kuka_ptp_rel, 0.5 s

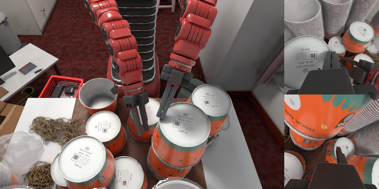R joints 8 30 -16 -1 -6 -14 -29, 857 52 794, 63 22 -75, 68 -61 40, 24. L joints 28 31 -17 4 17 -23 -12, 868 102 925, 59 -32 -74, -36 -93 11, 1. Torso joints 528. Camera 1151 30 1407, -59 3 -81, 2 100 2

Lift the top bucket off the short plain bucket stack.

R: PTP_REL {A1 0.25, A2 -0.07, A3 -0.15, A4 0.06, A5 -0.15, A6 -0.03, A7 0.06}
L: PTP_REL {A1 -0.19, A2 0.10, A3 0.13, A4 -0.25, A5 0.27, A6 0.22, A7 -0.25}
L: GRIP(0.8)
SET_torso({t1 -15.6})
